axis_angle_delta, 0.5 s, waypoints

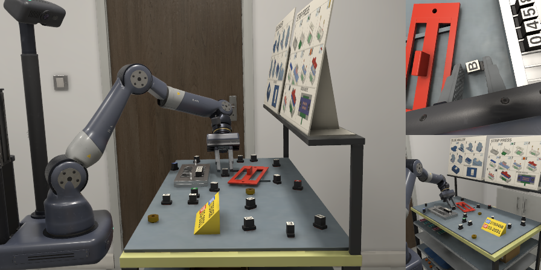R 559 57 37, -5 -61 -79, -100 9 0, 31. Base. Camera 351 -1225 342, 11 98 -15, 99 -11 -4

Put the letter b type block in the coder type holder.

position: 0.0 -0.3 2.6; rotation: 1.00 -0.09 0.00 19.8
base: 0.0 0.0 0.0
